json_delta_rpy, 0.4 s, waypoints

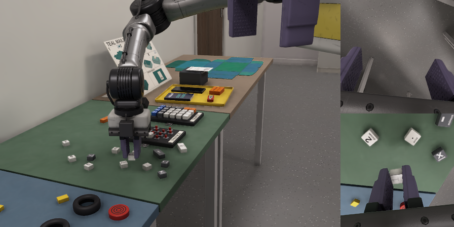R 472 -222 829, 1 0 -100, -89 46 -1, 17. L 402 200 1155, 0 0 -100, 0 -100 0, 94. Camera 677 563 1207, -35 -88 -33, -92 38 -4

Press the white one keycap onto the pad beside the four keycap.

{"right": {"position": {"x": -82.1, "y": -107.9, "z": 0.4}, "rotation": {"roll": 0.2, "pitch": 0.5, "yaw": -12.4}, "grip": 0.11}, "left": {"position": {"x": -0.6, "y": -0.5, "z": -0.3}}}
